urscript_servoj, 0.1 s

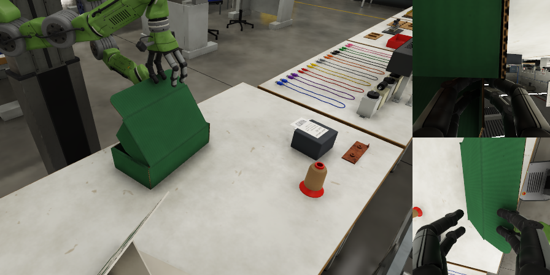R joints -29 20 69 30 118 145 -29, 565 55 265, 15 0 -99, -99 1 -15, 59, tips 18 -39 146, 18 36 146, -18 37 146, -18 -39 146. L joints -13 -30 31 90 -34 -23 -43, 582 142 116, 97 0 -24, -1 100 -1, 0, tips 18 8 145, 18 -5 145, -18 -6 146, -18 6 145. Torso joints 785. Base. Camera 1147 -562 663, -46 66 -60, 81 59 3
servoj([-0.5148, 0.3547, 1.1998, 0.5266, 2.0512, 2.5316, -0.5141]) # right
rq_move(135) # right
set_thumb([0.018, -0.039, 0.146]) # right
set_index([0.018, 0.036, 0.146]) # right
set_middle([-0.018, 0.037, 0.146]) # right
set_ring([-0.018, -0.039, 0.146]) # right
servoj([-0.2195, -0.5175, 0.5423, 1.5665, -0.5920, -0.3991, -0.7463]) # left
rq_move(255) # left
set_thumb([0.018, 0.008, 0.145]) # left
set_index([0.018, -0.005, 0.145]) # left
set_middle([-0.018, -0.006, 0.146]) # left
set_ring([-0.018, 0.006, 0.145]) # left
set_torso([0.785])
set_base([0.000, 0.000, 0.0000])

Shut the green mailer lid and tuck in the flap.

servoj([-0.5128, 0.3286, 1.1678, 0.5452, 2.0781, 2.5197, -0.4981]) # right
rq_move(128) # right
set_index([0.018, 0.040, 0.146]) # right
set_middle([-0.018, 0.039, 0.147]) # right
servoj([-0.2195, -0.5190, 0.5547, 1.5660, -0.5725, -0.4095, -0.7559]) # left
set_thumb([0.018, -0.013, 0.132]) # left
set_index([0.018, 0.022, 0.128]) # left
set_middle([-0.018, 0.023, 0.127]) # left
set_ring([-0.018, -0.021, 0.129]) # left
set_base([0.000, 0.000, 0.0002])
